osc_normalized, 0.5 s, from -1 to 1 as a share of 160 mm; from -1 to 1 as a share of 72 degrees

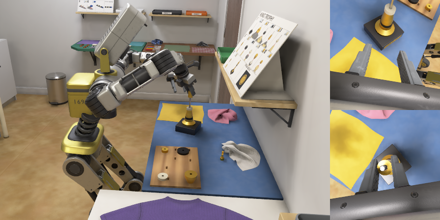R 447 129 215, 40 30 -86, 60 -80 0, 22. L 400 274 174, 23 -73 -64, -96 -29 0, 47. Base. Camera 284 -1310 751, 2 91 -41, 100 -1 2

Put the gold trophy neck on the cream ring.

[0.000, 0.002, -0.080, 0.000, 0.000, 0.000, 0.71, 0.000, 0.000, 0.000, 0.000, 0.000, 0.000, 0.15, 0.000, 0.000, 0.000]
